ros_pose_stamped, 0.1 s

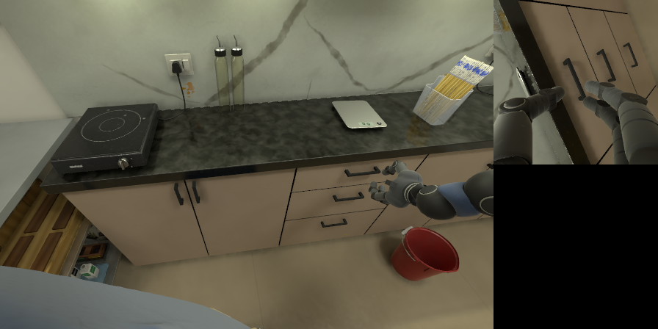R 785 -79 792, 72 31 -62, -65 3 -76, 32, tips 0 -30 176, 15 24 178, -15 24 178. Base. Camera 123 40 1362, 58 39 -71, 55 -83 -1
pose: {position: {x: 0.7848, y: -0.0786, z: 0.7919}, orientation: {x: -0.672, y: 0.597, z: -0.187, w: 0.396}}
gripper: {position: 0.0321}
thumb: {thumb_x: 0.0000, thumb_y: -0.0302, thumb_z: 0.1764}
index: {index_x: 0.0152, index_y: 0.0244, index_z: 0.1777}
middle: {middle_x: -0.0152, middle_y: 0.0244, middle_z: 0.1777}
base: {forward: 0.0000, left: 0.0000, turn_left: 0.000}

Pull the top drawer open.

pose: {position: {x: 0.8004, y: -0.0802, z: 0.7779}, orientation: {x: -0.714, y: 0.518, z: -0.195, w: 0.429}}
gripper: {position: 0.0326}
thumb: {thumb_x: 0.0000, thumb_y: -0.0295, thumb_z: 0.1763}
index: {index_x: 0.0152, index_y: 0.0245, index_z: 0.1775}
middle: {middle_x: -0.0152, middle_y: 0.0245, middle_z: 0.1775}
